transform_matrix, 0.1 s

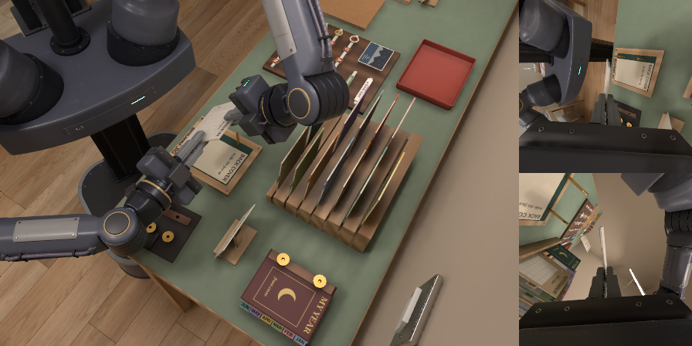R 389 109 988, -41 91 0, -65 -29 71, 2. L 410 172 1034, -65 -28 -71, 65 29 -71, 2. Base. Camera 827 -42 1654, -41 26 -87, 56 83 -1
right matrix: -0.643 -0.648 -0.408 0.389 -0.290 -0.287 0.913 0.109 -0.708 0.706 -0.003 0.988; gripper: 0.002
left matrix: -0.404 0.645 -0.648 0.410 0.915 0.290 -0.281 0.172 0.006 -0.707 -0.707 1.034; gripper: 0.002
base: 0.000 0.000 0.000

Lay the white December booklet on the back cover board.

right matrix: -0.643 -0.648 -0.408 0.389 -0.290 -0.287 0.913 0.109 -0.709 0.705 -0.003 0.989; gripper: 0.000
left matrix: -0.404 0.644 -0.649 0.412 0.915 0.290 -0.282 0.172 0.007 -0.708 -0.706 1.033; gripper: 0.018
